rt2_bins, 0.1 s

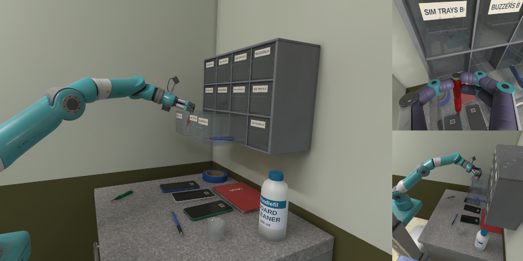R 305 -615 324, -19 -93 -33, -98 19 3, 7, tips 0 -12 108, 10 9 109, -10 9 109. Camera -521 -312 372, 92 -35 -15, -35 -94 2

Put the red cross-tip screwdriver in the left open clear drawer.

0 128 128 128 128 128 128 255 128 128 128 128 128 128 128 128 128
